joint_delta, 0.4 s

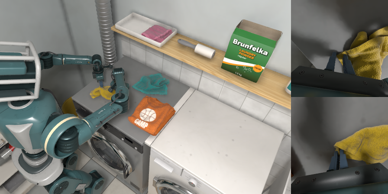R joints 79 4 -97 52 -94 77 -147, 562 -24 865, 0 0 -100, -27 96 0, 5. L joints 76 25 -90 66 -95 79 3, 557 153 866, -4 -5 -100, -61 -79 6, 22. Torso joints 425. Base. Camera -145 -765 1998, 53 40 -75, 61 -79 1

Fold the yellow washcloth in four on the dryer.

R497498499494500499497502 L496498499494499495497497 B500500500
